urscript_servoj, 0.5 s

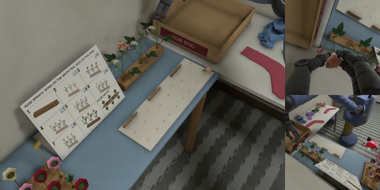R joints 22 129 -57 62 -58 47 4, 221 -1184 255, 23 -17 -96, 60 80 0, 17, tips 0 -20 177, 15 18 178, -15 20 178. Torso joints 472. Base. Camera 730 -60 1183, -22 -58 -78, -94 35 0
servoj([0.3757, 2.2471, -1.0008, 1.0829, -1.0092, 0.8129, 0.0618])
rq_move(227)
set_thumb([0.000, -0.020, 0.177])
set_index([0.015, 0.018, 0.178])
set_middle([-0.015, 0.020, 0.178])
set_torso([0.472])
set_base([0.000, 0.000, 0.0000])

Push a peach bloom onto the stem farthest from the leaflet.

servoj([0.1684, 2.2346, -0.9881, 0.9658, -1.0493, 0.9709, 0.0043])
rq_move(231)
set_index([0.015, 0.017, 0.178])
set_middle([-0.015, 0.019, 0.178])
set_base([0.000, 0.000, 0.0002])
